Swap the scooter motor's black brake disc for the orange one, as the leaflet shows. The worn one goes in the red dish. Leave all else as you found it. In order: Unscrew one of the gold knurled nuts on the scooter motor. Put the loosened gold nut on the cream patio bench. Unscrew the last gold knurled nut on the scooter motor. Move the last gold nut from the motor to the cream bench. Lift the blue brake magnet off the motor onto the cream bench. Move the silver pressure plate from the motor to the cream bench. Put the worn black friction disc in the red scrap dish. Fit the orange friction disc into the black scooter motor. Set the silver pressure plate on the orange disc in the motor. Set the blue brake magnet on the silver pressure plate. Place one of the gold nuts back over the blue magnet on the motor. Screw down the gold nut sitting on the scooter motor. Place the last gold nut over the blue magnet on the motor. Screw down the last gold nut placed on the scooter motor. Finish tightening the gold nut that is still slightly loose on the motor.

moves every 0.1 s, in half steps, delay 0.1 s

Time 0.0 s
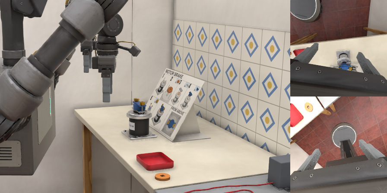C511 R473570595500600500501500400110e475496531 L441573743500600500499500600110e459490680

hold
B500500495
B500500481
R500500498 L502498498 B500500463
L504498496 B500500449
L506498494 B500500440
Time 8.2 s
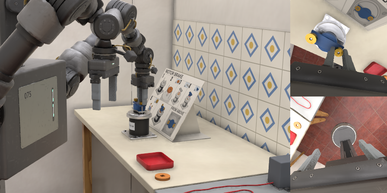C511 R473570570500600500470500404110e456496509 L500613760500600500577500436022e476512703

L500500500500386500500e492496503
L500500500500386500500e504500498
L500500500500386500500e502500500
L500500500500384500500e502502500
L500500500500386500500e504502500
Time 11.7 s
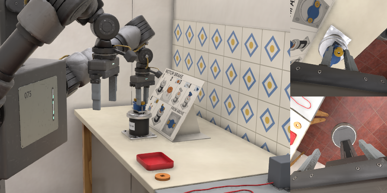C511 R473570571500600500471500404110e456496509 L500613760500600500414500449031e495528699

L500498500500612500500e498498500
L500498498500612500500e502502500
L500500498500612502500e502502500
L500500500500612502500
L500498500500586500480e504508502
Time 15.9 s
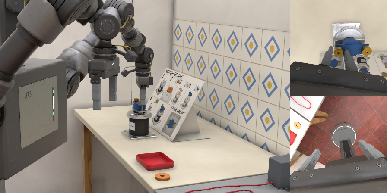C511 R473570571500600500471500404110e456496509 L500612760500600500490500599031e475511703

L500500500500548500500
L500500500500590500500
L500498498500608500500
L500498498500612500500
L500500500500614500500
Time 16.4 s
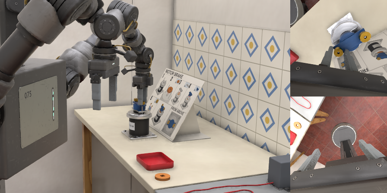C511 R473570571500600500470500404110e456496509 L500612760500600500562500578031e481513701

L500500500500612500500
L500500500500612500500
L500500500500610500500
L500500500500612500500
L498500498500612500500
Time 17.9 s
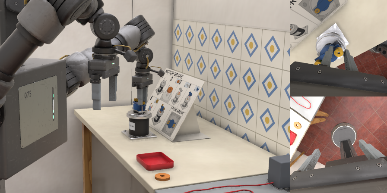C511 R473570571500600500470500404110e456496509 L500612760500600500428500431031e495528699

L500498498500614500500e502504500
L500498500500612500500e500500500
L500500500500612500500e496496500
L500500500500612500500e500500500
L498500498500612500500e502504500
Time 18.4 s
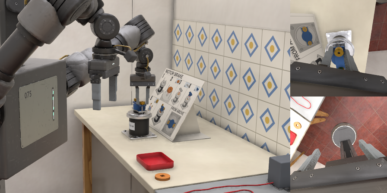C511 R473570571500600500471500404110e456496509 L500612760500600500402500518031e495528699

L500500500500606500480
L500500500500564500500
L500500500500522502500
hold
hold
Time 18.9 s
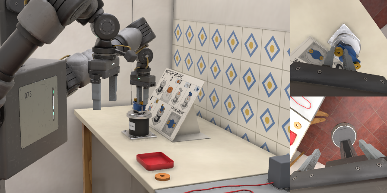C511 R473570571500600500470500404110e456496509 L500612760500600500423500564023e496530699

hold
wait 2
L500500498500454500500
L500498498500406500500e486472499
L500500498500388500500
L500500498500388500500
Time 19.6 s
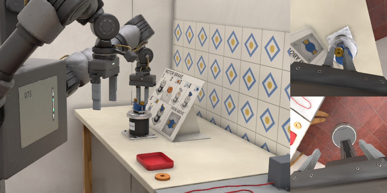C511 R473570571500600500470500404110e456496509 L500612760500600500401500514023e493526699

L500500498500388500500e478468500
L500500498500388500500
L500500498500388498500
L502500498500388498500
L502500498500388500500
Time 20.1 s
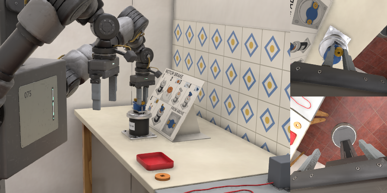C511 R473570571500600500471500404110e456496509 L500612760500600500448500415023e488519699

L502500500500386500500e470476504
L502500500500388500500
L502500500500388500500
L502500500502388500500
L502500500502388500500
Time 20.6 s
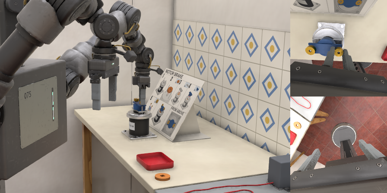C511 R473570570500600500470500404110e456496509 L500612760499600500539500408023e480513701

L502500500502388500500
L502500500500388500500
L502500500500388500500e482492507
L502500500502388500500e494496502
L502500500502388500500e498498500
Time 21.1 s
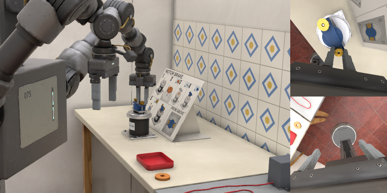C511 R473570571500600500470500404110e456496509 L500612759500600500599500489022e475511703

L500500500500390500500e502502498
L500500500500388500500e504502500
L500500500500388500500e502500500
L500500500500388500500e500500500
L500500500500388500500e500500500
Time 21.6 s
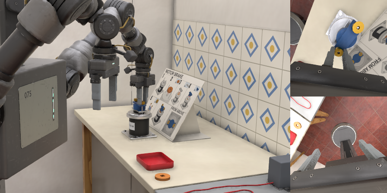C511 R473570571500600500470500404110e456496509 L500612760500600500559500581022e476511703

L500500500500388500500e500500500
L500500500500396500510
L500500500500436500509
L500500500500476500500
hold
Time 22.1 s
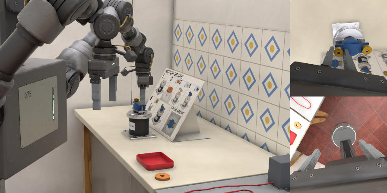C511 R473570571500600500470500404110e456496509 L500612760500600500492500600031e474511704

L500498498500508500500
L500498498500548500500
L500498500502590500500
L500500500502610500500
L500500500500612500500
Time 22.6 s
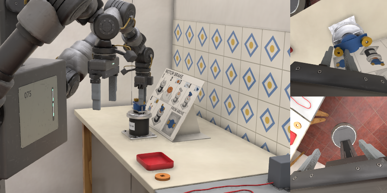C511 R473570570500600500470500404110e456496509 L500612760500600501545499589031e478512702

L498500500498612500500
L498500500500612500500
L500500500500612500500
L500498500500612500500
L500498500500612500500
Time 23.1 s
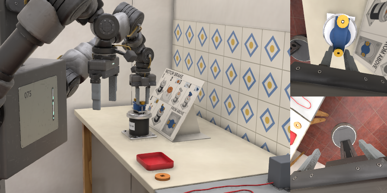C511 R473570571500600500471500404110e456496509 L500612760500600500600500504031e486517699

L500500500500612500500
L500500500498612500500
L498500498498610500500
L498500500500612498500
L500500500500612498500
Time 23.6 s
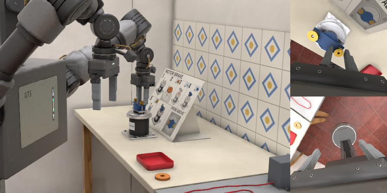C511 R473570571500600500470500404110e456496509 L500612760500600500552500415031e492524699

L500500500500612500500
L500500498500612500500e510516499
L500500498500612500500e500502500
L498498500500612500500e498500502
L498498500500612500500e500502502
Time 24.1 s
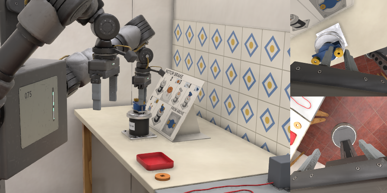C511 R473570571500600500471500404110e456496509 L500612760500600500451500413031e495528699

L500500500500610500500e498498502
L500500500500612500500e496496500
L500500500500612500500e500500500
L500498498500612500500e502502500
L500498498500612500500e500500500
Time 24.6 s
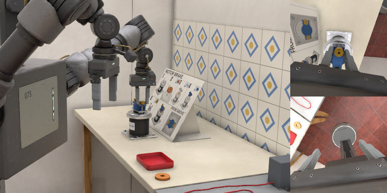C511 R473570571500600500470500404110e456496509 L500612760500600500400500499031e495528699

L500500500500612500500e502504498
L500500500500606502480e502502500
L498500500500564502500
L500500500500524500500
hold
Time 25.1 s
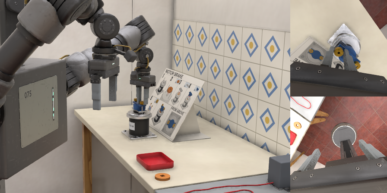C511 R473570571500600500470500404110e456496509 L500612760500600500424500565023e495528699

hold
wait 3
L500498498500452500500
L500498498500406500500
L500498498500388500500e480468499
L500498498500386500500
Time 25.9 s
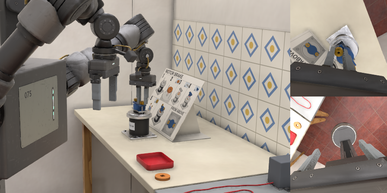C511 R473570571500600500471500404110e456496509 L500612760500600500403500525022e492524699

L500498498500388500500
L500498498500388500500
L500498498500388500500
L502498498500386500500e470470504
L502498498500388500500
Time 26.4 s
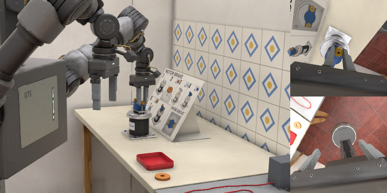C511 R473570571500600500471500404110e456496509 L500612760500600500431500427022e486517700

L502496500500388500500
L502496500502388500500
L502496500502388500500
L502496500500388500500
L502496500502386500500e467484510
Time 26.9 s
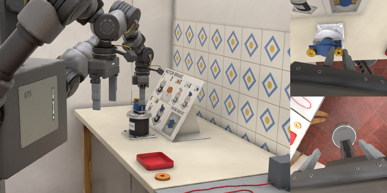C511 R473570571500600500471500404110e456496509 L499612760500600500530500404022e479512702

L502496500502386500500e475488508
L502496500500388500500e490494503
L502496500500388500500e498498500
L502496500502388500500e498498500
L502494502502386500500e498498500
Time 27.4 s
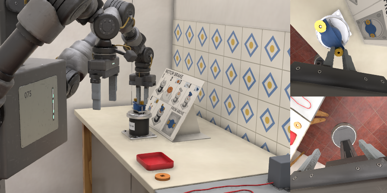C511 R473570571500600500470500404110e456496509 L500612759500600500598500480022e476511703

L500494502500388500500e498498500
L500494502500388500500e500498498
L500494500500388502500e500498498
L500494500500388502500e500498498
L500494500500388500500e500500498
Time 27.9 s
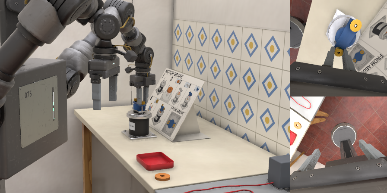C511 R473570571500600500470500404110e456496509 L500612759500600500566500575022e475510703

L500494500500386500500e500500498
L500494500500396502500
L500494500500436500500
L498494500500476500500
hold
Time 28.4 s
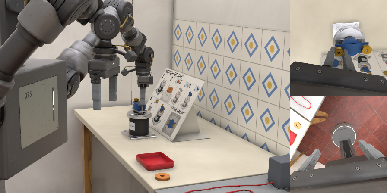C511 R473570571500600500471500404110e456496509 L500612760500600500490500599022e474510703

hold
L500494498500500500510
L500494498500500500509
hold
L498498498
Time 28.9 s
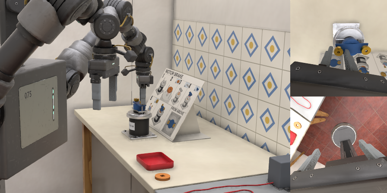C511 R473570571500600500470500404110e456496509 L500611760500600500489500599031e474510703

L498500500500508500500
L500502500500550500500
L500502500500592500500
L498500500500610500500
L500500498500616500500
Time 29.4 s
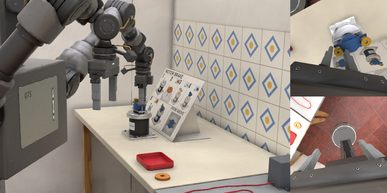C511 R473570571500600500471500404110e456496509 L500611760500600500544500590031e478512702

L500500498500616500500
L500500500500616500500
L500500500500616500500
L500500500500614500500
L498500500500614500500
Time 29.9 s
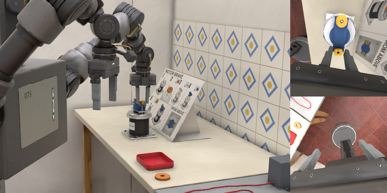C511 R473570571500600500470500404110e456496509 L500612760500600500600500502031e486517699

L498500500500616500500
L498500500498616500500
L500500500498616500500
L500502500500616498500
L498502500500614500500
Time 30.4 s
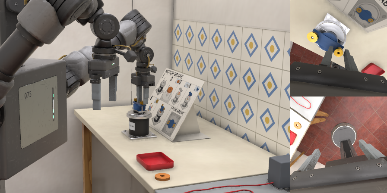C511 R473570571500600500470500404110e456496509 L500612760500600500547500412031e493525698

L500500498500614500500e512520501
L500500498498616500500e504510502
L500500500500616500500e502504502
L498500500500610500480e498496500
L498498500500568500500
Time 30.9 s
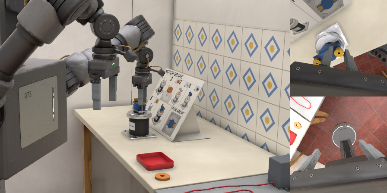C511 R473570571500600500470500404110e456496509 L500612760500600500446500416031e494527699

L500498498
hold
hold
L500500500500500500500
L500500500500492500500
L500500500500454500500
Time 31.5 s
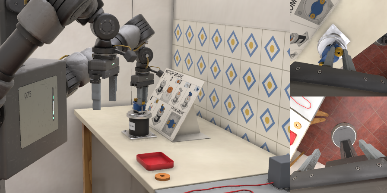C511 R473570571500600500471500404110e456496509 L500612760500600500438500422022e494527699

L502498500500414500500
L502498500500396500500
L502498500500392500500
L502498500500390500500
L502498500500390500500
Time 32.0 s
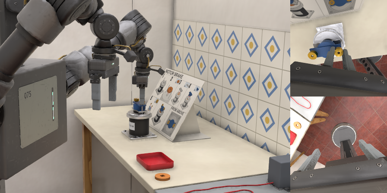C511 R473570570500600500471500404110e456496509 L500612760500600500517500401022e490521699

L502498500500392500500
L502498500500392500500
L502498500500392500500e470472504
L502496500502390500500
L502496500500392500500
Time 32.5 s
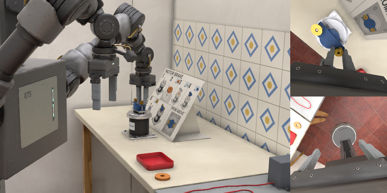C511 R473570570500600500470500404110e456496509 L500612759500600500593500463022e483514700

L500496500500390500500
L500496500502392500500
L500496500500392500500
L500496500500390500500
L500494500500392500500e484494505
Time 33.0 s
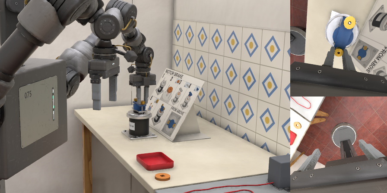C511 R473570571500600500470500404110e456496509 L500612760500600500579500561022e476511703

L500494500500392500500e494498500
L500496500500392500500e500498500
L500498498500392500500e502500500
L500500500500398500500
L500500500500436500500
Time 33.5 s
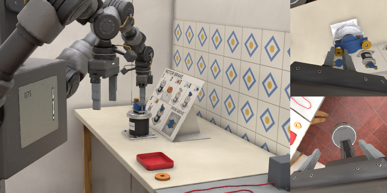C511 R473570570500600500470500404110e456496509 L500611760500600500490500600022e474510703

hold
hold
L500500498500500500500
L500494498
L500472498
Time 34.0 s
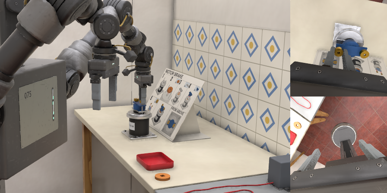C511 R473570570500600500470500404110e456496509 L500611760500600500472500596022e473510703

L504448494500504500500
L516448475500528500500
L529466454500554502500
L542502439500578502500
L549536432500596500500
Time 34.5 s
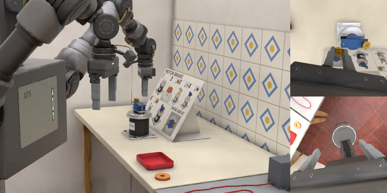C511 R473570570500600500470500404110e456496509 L504601753500600501500499600022e478504694

L548558436498602500500
L540564443498604500500
L534568447498606500500
L532570450500606498500
L533570452500604498500
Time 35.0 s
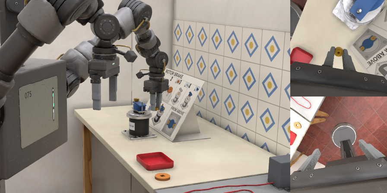C511 R473570571500600500471500404110e456496509 L516618737499600500583501556022e497514684

L533572452500606498500
L533578452500606500500
L533582454500604500500
L527582462500592500500
L520580470500574498500
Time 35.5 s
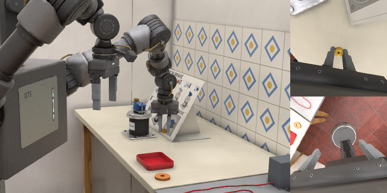C511 R473570570500600500470500404110e456496509 L525639724499600500593501462022e513533674

L511560483500544498500
L502532494
L498512498
L498502500500500500500
hold
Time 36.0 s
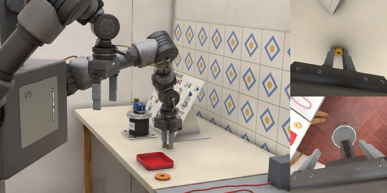C511 R473570571500600500471500404110e456496509 L527651721500600500579500439022e516541673

hold
L500500500500500500516
hold
hold
hold
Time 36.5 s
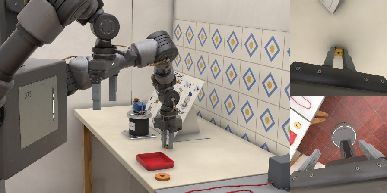C511 R473570571500600500470500404110e456496509 L527651721500600500579500439036e516541673

hold
hold
L500478500500502500500
L498454504500508500500e490466499
L489430517500534500500e484454501
L478412534500562500500
